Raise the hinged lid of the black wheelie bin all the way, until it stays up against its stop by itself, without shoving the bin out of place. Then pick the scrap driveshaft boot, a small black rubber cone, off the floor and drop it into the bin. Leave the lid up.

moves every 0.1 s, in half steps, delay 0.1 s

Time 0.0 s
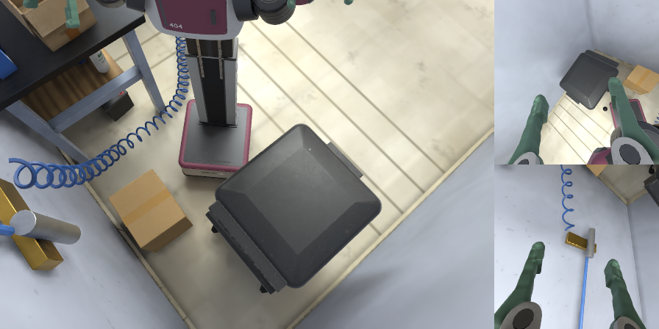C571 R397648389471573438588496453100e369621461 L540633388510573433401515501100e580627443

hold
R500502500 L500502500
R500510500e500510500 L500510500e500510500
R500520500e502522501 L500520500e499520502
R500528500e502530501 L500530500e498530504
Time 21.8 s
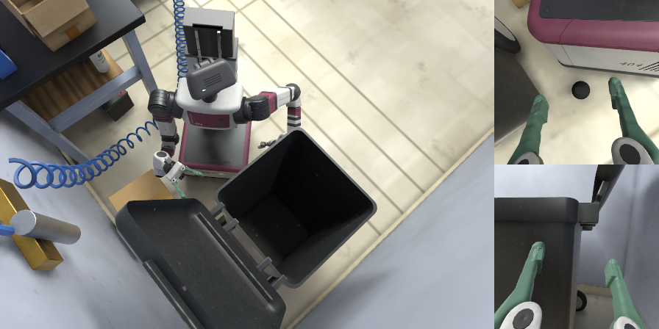C571 R455838343572471437440520422100e416895421 L536942414452587485470500595100e566861471

hold
L499514497
L497532496
L498556495
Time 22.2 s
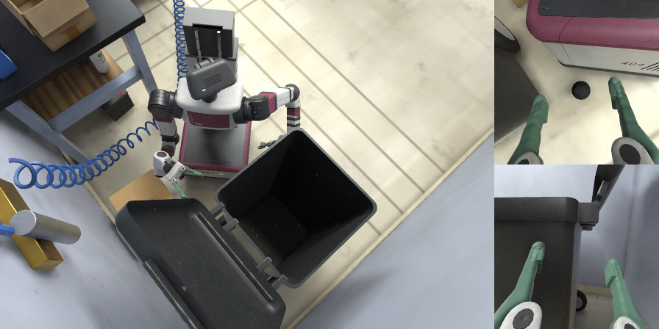C571 R455838343572471437440520422100e416895421 L536944413452586485470500595100e565862470

L499578493
L498590492
L498594492
L497592494
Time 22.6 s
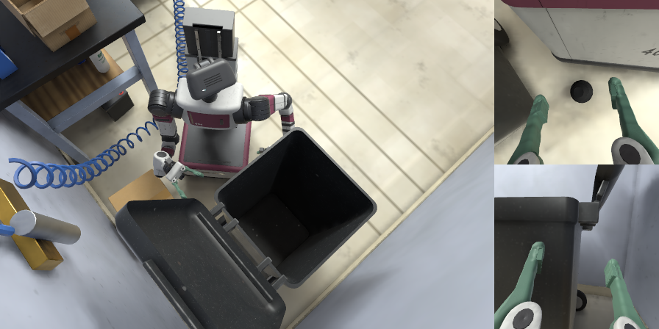C571 R455838343572471437440520422100e416895421 L536962412451586485470500595100e557873465

L496586495
L495576497
L494566499501500498480
L494556499
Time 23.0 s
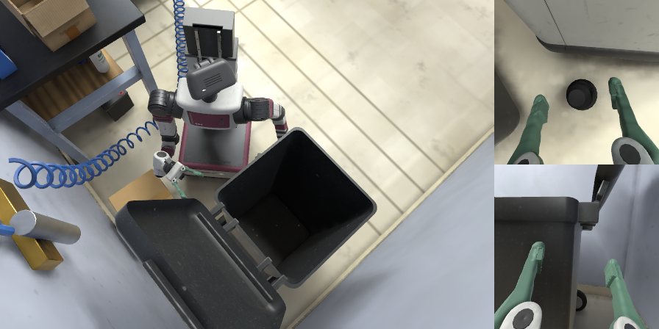C571 R455838343572471437440520422100e416895421 L534980411451586485470500595100e550884454

L496544500
L498530499
L500518500
L500510500
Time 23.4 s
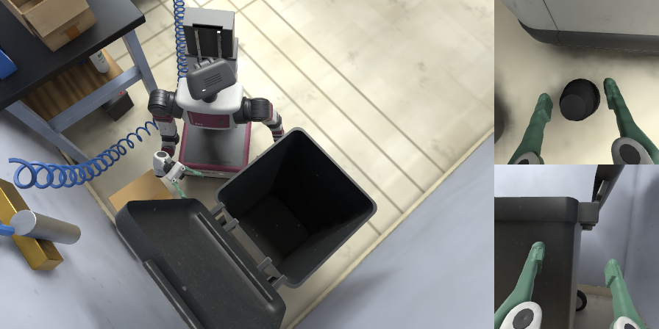C571 R455838343572471437440520422100e416895421 L533988410451586485470500596082e546889445

hold
hold
L500500500500500500460
L502500501500500500460
L500500500500500500460
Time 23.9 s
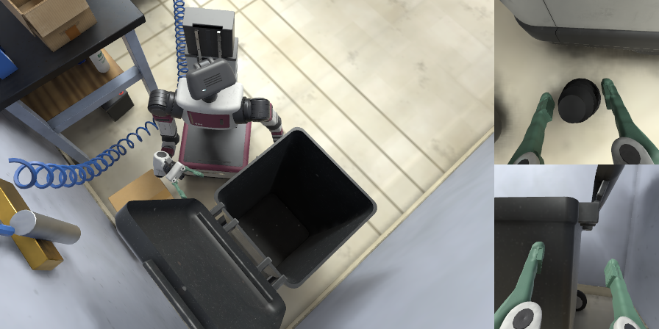C571 R455838343572471437440520422100e416895421 L533989410452586485470500596080e546889444

hold
L500500500500500500460
L500500500500500500460
L500500500500500500490
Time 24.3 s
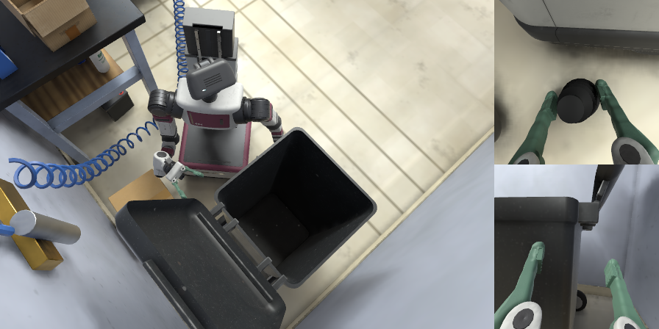C571 R455838343572471437440520422100e416895421 L533989410452586485470500596062e546889444

L500500500500500500490
L500498500500500500490
L500498500500498500490
L500500500500500500490
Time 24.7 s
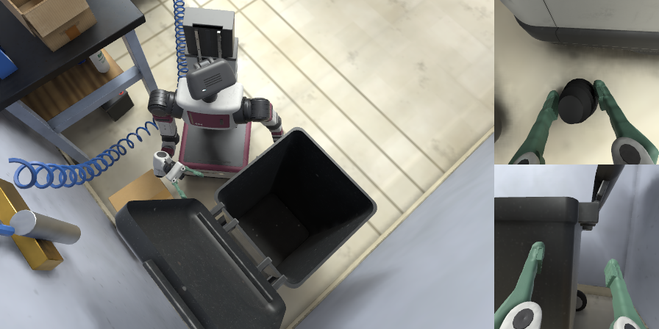C571 R455838343572471437440520422100e416895421 L533989410452586485470500595056e546889444

L500500500500500500490
L500498500500500500490
L502490501500500500490
L503476499500500500490
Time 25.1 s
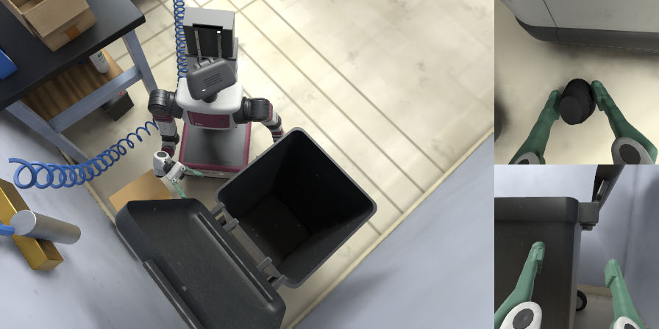C571 R455838343572471437440520422100e416895421 L533988410452586485470500595049e546889444

L504456500500500500490
L504434502500500500490
L503414504500500500490
L504402505500500500490
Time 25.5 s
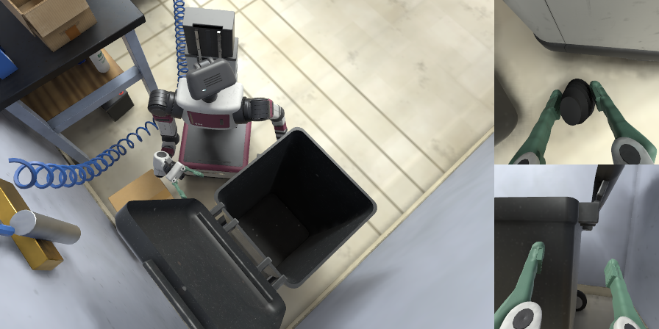C571 R455838343572471437440520422100e416895421 L534977410453587485470500595045e549885453

L505394507499500502490
L504390509
L502392508
L501400507
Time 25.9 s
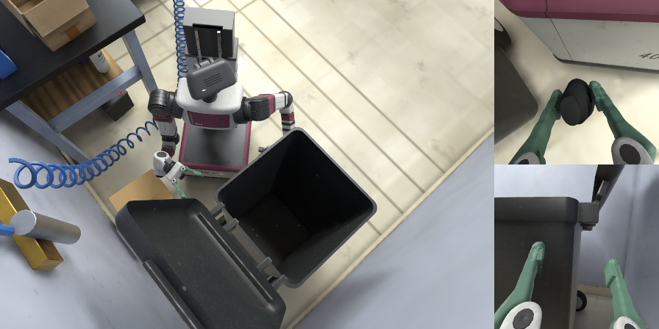C571 R455838343572471437440520422100e416895421 L535954412453587485470500595043e558872467

L500422504
L501450503
L500476500
hold
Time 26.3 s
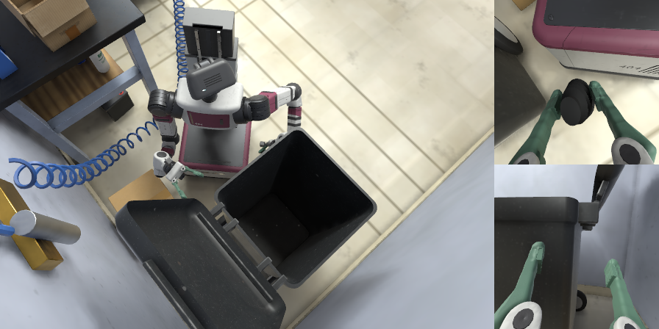C571 R455838343572471437440520422100e416895421 L535939413452587485470500595043e567859471

hold
L500500500
hold
R500496500 L500496500
R500490500e498490499 L500490500e500490500
R500484500e500482500 L500484500e500484500
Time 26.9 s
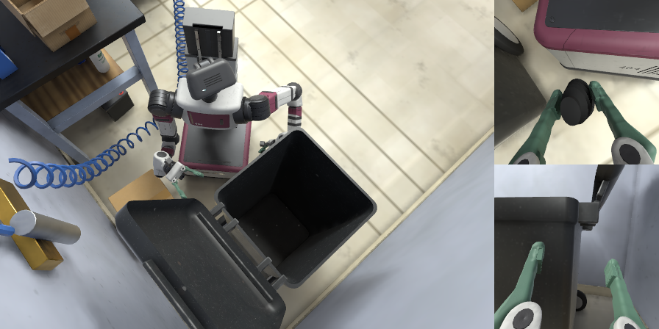C571 R455838343572471437440520422100e416895421 L535939413452586485470500595043e568858471

R500478500e501476503 L500478500e498478499
R500472500e501470503 L500472500e500472500
R500466500e501464503 L500466500e500464500
R500460500e498460499 L500460500e500460500
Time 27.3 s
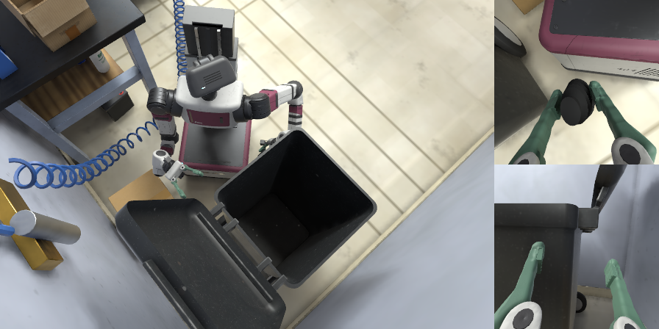C571 R455833343572471437440520422100e416890421 L535934413452586485470500595043e568853471

R500454500e496458495 L500454500e504454500
R500450500e491458491 L500448500e507450499
R500452500e492458494 L500452500e504454500
R500460500e498460499 L500460500e500460500
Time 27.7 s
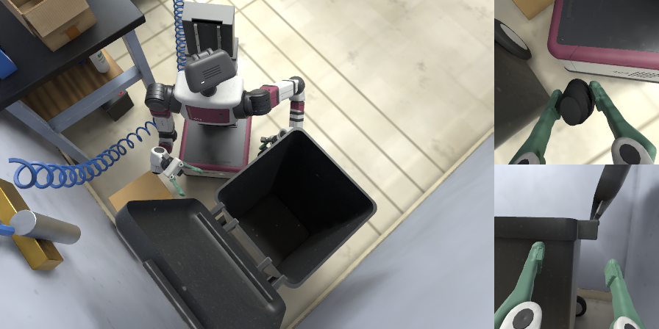C571 R455823343572471437440520422100e415881419 L535924413452586485470500595043e569843471

R499464502e501462503 L500462500e500462500
R500462500e499462502 L500460500e500462500
R498460499e498460499 L500460500e500460500
R498462499e502460501 L500462500e498462499
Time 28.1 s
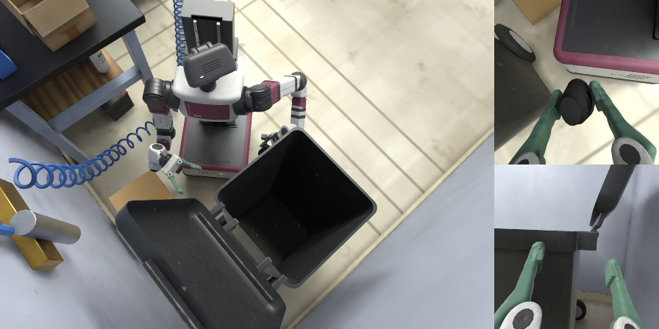C571 R455814343572471437440520422100e414872419 L535915413452586485470500595043e569835471

R500460500e502460501 L500462500e500460500
R500462500e502460501 L500462500e500460500
R500460500e498460499 L500458500e502458501
R500460500e500460500 L500458500e500460500
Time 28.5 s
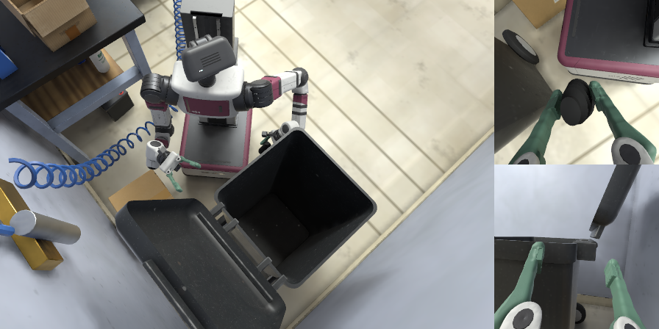C571 R455805343572471437440520422100e414864419 L535906413452586485470500595043e569826471

R500460500e502460501 L500462500e498460499
R500462500e503460504 L500462500e497462501
R500458500e500458500 L500458500e500458500
R500458500e500458500 L500458500e500458500
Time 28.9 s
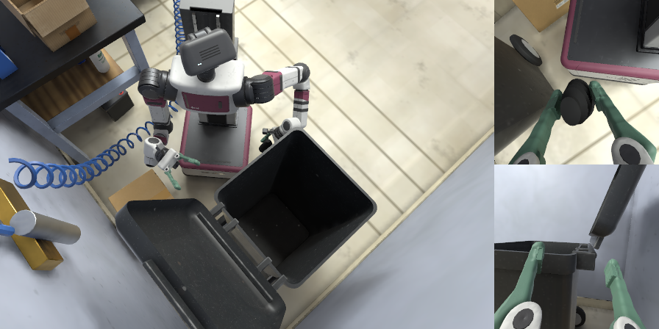C571 R455797343572471437440520422100e414855419 L535897413452586485470500595043e569817471

R500460500e502460501 L500460500e500460500
R500462500e501460503 L500460500e500460500
R499458502e498460499 L500458500e502458501
R499458502e496460498 L500458500e502458501
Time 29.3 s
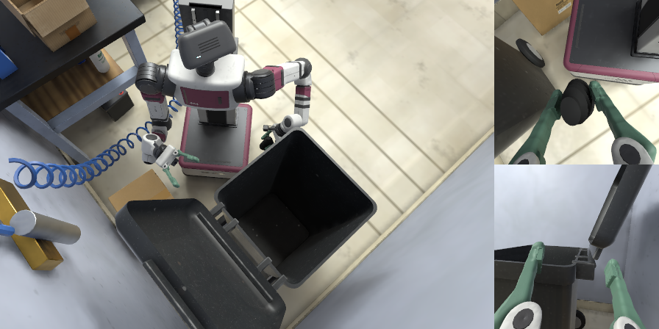C571 R455788343572471437440520422100e415846419 L535888413452586485470500595043e569808471

R500460500e498460499 L500460500e500460500
R500460500e502460501 L500460500e500460500
R500462500e502460501 L500460500e498460499
R500462500e502460501 L500462500e498462499
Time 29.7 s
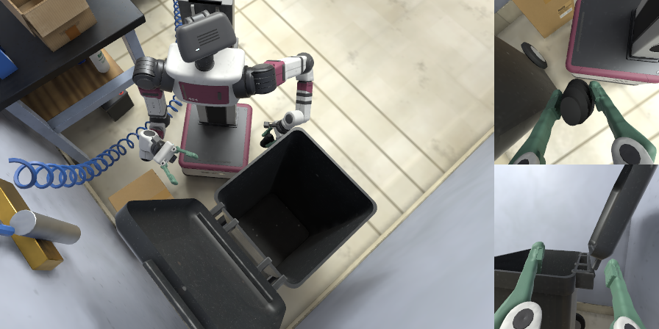C571 R455779343572471437440520422100e414837419 L535879413452586485470500595043e569799471

R500460500e498460499 L500460500e500460500
R500460500e500460500 L500460500e500460500
R500460500e500460500 L499458502e500458500
R500462500e502460501 L499460502e500462500
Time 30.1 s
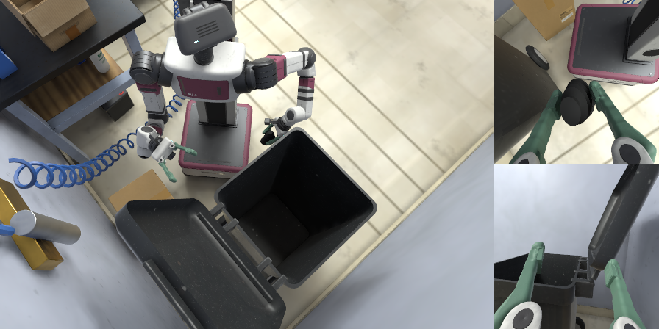C571 R455770343572471437440520422100e414828419 L535871413452586485470500595043e569790471

R500460500e500460500 L500462500e500462500
R500460500e498460499 L500462500e500462500
R500460500e498460499 L500460500e500460500
R500462500e501460503 L500460500e500460500
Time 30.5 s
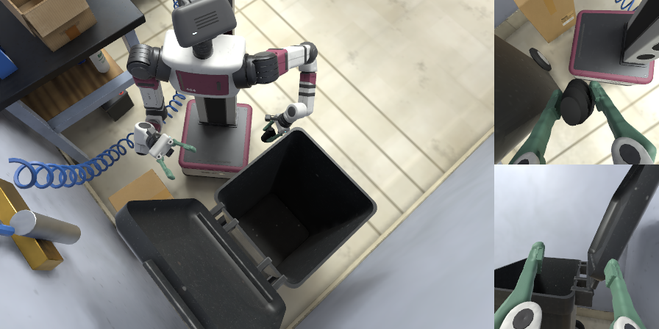C571 R455761343572471437440520422100e414819419 L535862413452586485470500595043e569782471

R500462500e501460503 L500460500e500460500
R500462500e499460502 L500462500e500462500
R498460499e498460499 L500460500e500460500
R498460499e499460502 L500460500e500460500
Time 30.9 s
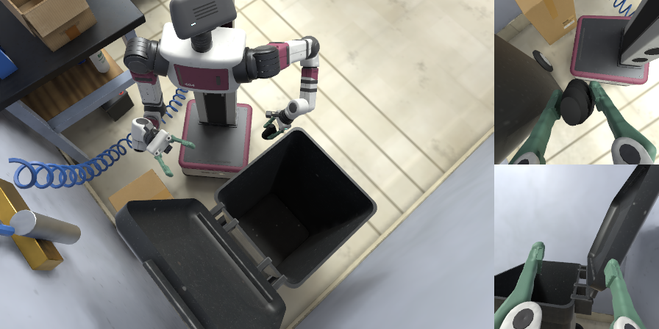C571 R455753343572471437440520422100e415811419 L535853413452586485470500595043e569773471

R499460502e500460500 L500458500e500460500
R499460502e502460501 L500460500e500460500
R500466500e504460505 L500466500e496464500
R500472500e510462510 L500472500e491470500
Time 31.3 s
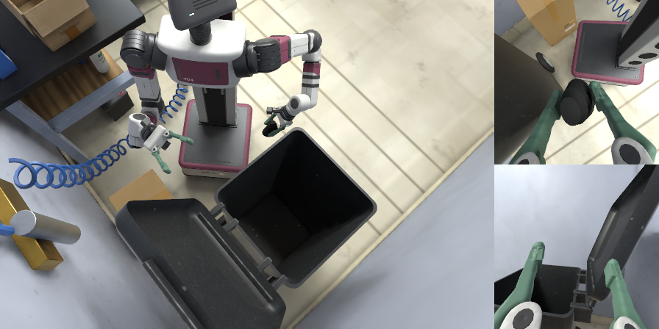C571 R455744343572471437440520422100e414802419 L535844413452586485470500595043e569764471

R500478500e508470506 L500478500e496476500
R500484500e502482501 L500484500e498484499
R500492500e498492499 L500490500
hold
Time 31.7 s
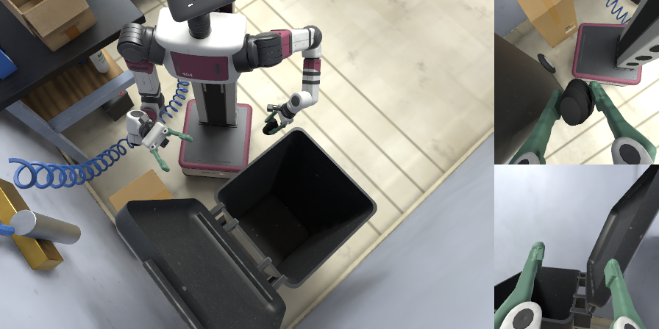C571 R455739343572471437440520422100e416796421 L535840413452586485470500595043e567759471

L500498500
hold
hold
L493488496
L487474491500498504500
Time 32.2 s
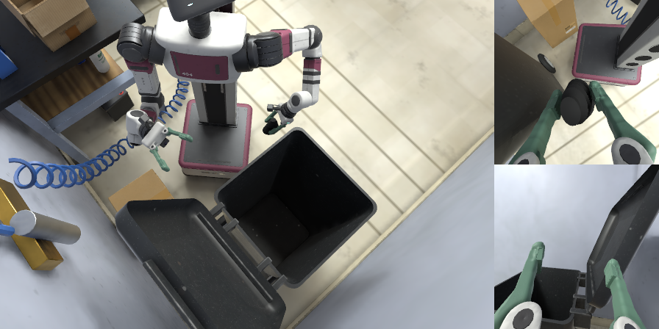C571 R455739343572471437440520422100e416795421 L535839413452586485470500595043e568759471

L475454482500496509500
L467434473501494512500
L460418465500492513500
L457410457500492516500
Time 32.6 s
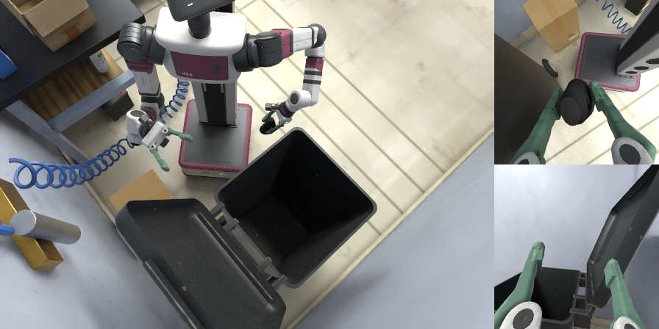C571 R455739343572471437440520422100e416795421 L531830410448584484467498594043e572755469

L457408452501492519500
L460408447502492517500
L465408443501494514500
L470410437502494513500
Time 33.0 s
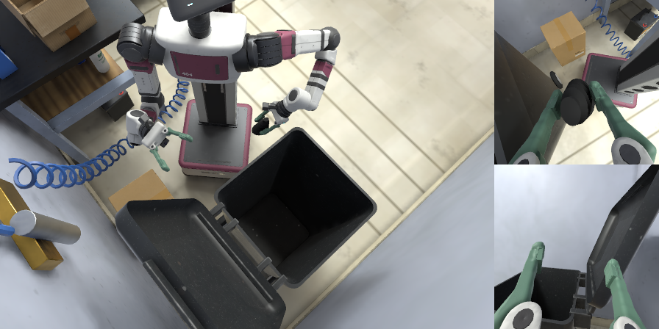C571 R455739343572471437440520422100e416795421 L522810399440578482462493592043e583748458

L479416430503492511500
L488422425503490506500
L499430418502486501500
L510436410499484497500
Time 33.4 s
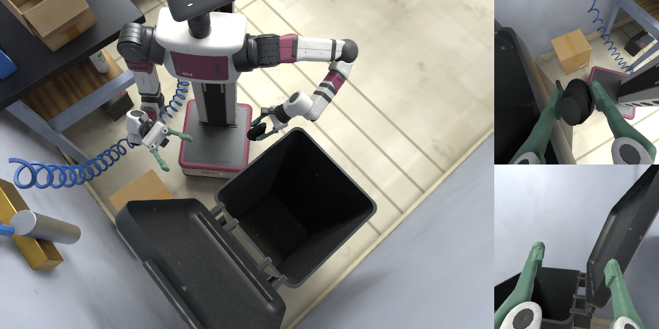C571 R455739343572471437440520423100e416795421 L517791385436574481458487590043e593737437

L524448404497482494500
L535462401496478491500
L547476403494476490500
L561490408494474490500
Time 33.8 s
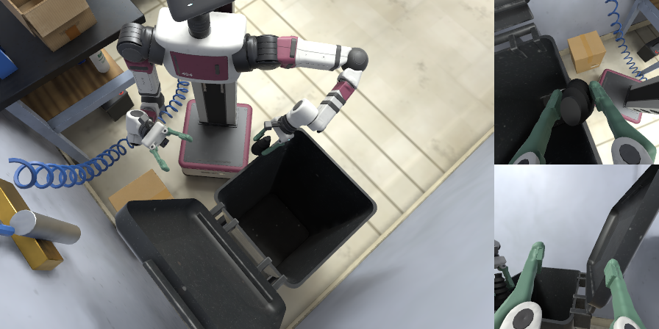C571 R455739343572471437440521423100e416795421 L521780365442577473446489584043e594728422

L570510415495472488500
L575528422498472487500
L578544430502470488500
L575556440506468489500
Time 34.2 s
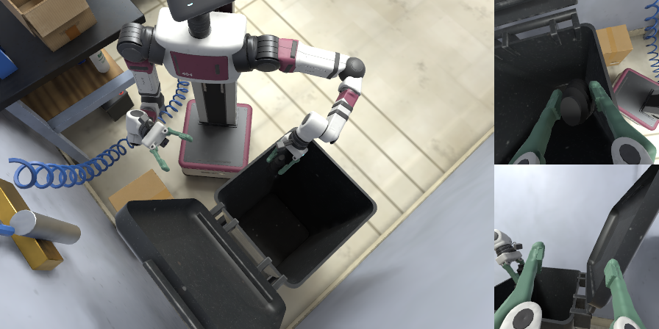C571 R455739343572471437440520422100e416795421 L536781346455580461431496572043e593735417

L567558452506468489500
L556554464505472491500
L538540475501480494500
L521526486500486496525
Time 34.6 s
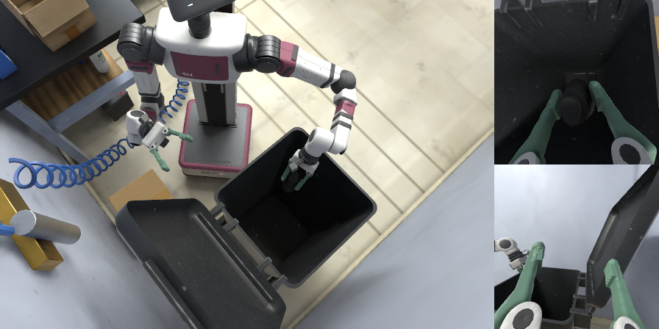C571 R455739343572471437440520422100e416795421 L550792335469584456416498555043e590748414

L510512494
hold
hold
hold
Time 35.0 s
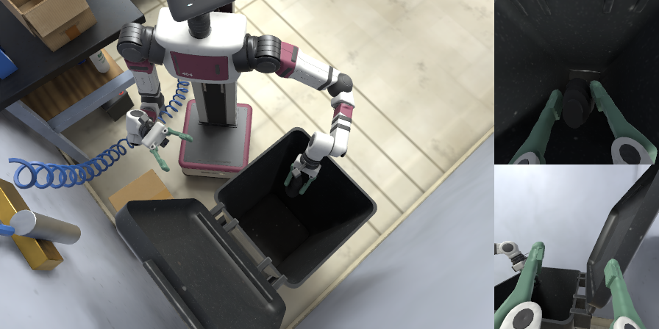C571 R455739343572471437440520422100e416795421 L553795333474585454413500550049e589751414

hold
hold
hold
hold
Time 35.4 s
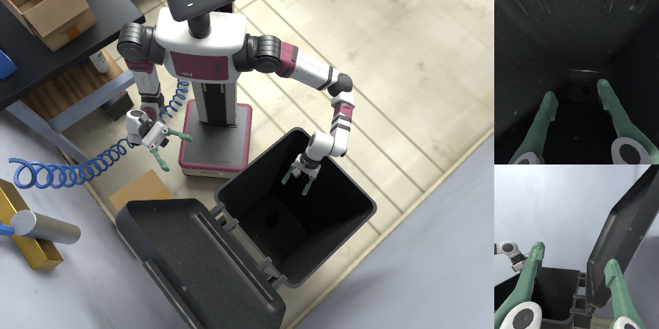C571 R455739343572471437440520422100e416795421 L553796333474585454413500550068e589751414

hold
L500490500500500500532
L496478500
L491460500
